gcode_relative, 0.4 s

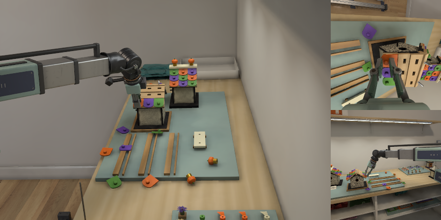R 625 -477 143, 49 -1 -87, 87 0 49, 17. Base. Camera -977 -720 730, 93 8 -36, 6 -100 -5

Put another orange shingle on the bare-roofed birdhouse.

G91 G1 X-14.6 Y1.4 Z23.6 A2.0 B0.1 C-4.6 S17.0
